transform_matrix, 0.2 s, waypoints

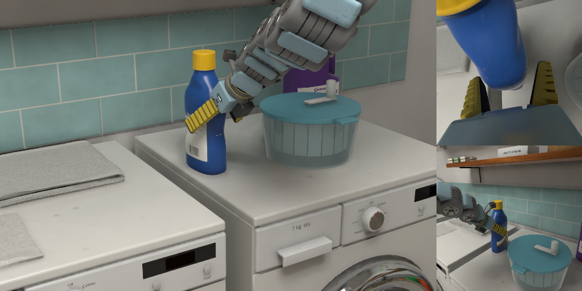R 444 57 115, 69 9 -72, 13 -99 0, 92. Base. Camera -711 724 537, 81 -48 -34, -51 -86 -1
matrix: 0.711 0.129 0.691 0.444 0.091 -0.992 0.092 0.057 0.697 -0.003 -0.717 0.115; gripper: 0.092
base: 0.000 0.000 0.000

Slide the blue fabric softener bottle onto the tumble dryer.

matrix: 0.672 0.123 0.730 0.445 0.079 -0.992 0.095 0.057 0.736 -0.006 -0.677 0.103; gripper: 0.091
